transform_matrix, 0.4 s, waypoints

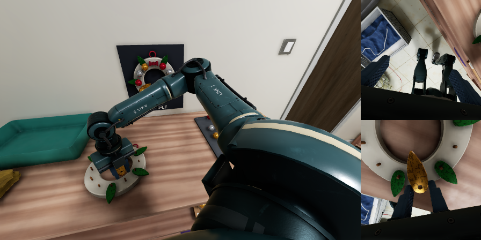R 421 -144 88, 0 -1 -100, -11 -99 1, 29. L 362 206 346, 0 0 -100, 0 -100 0, 110. Base. Head -50 35. Camera 86 -68 507, 53 -63 -57, -77 -64 0
right matrix: 0.993 -0.114 0.001 0.421 -0.114 -0.993 -0.006 -0.144 0.002 0.006 -1.000 0.088; gripper: 0.029
left matrix: 1.000 0.001 0.000 0.362 0.001 -1.000 -0.001 0.206 0.000 0.001 -1.000 0.346; gripper: 0.110
base: 0.000 0.000 0.000
head: -0.874 0.612

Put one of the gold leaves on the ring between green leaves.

right matrix: 0.991 -0.131 0.001 0.419 -0.131 -0.991 -0.006 -0.143 0.002 0.005 -1.000 0.066; gripper: 0.026
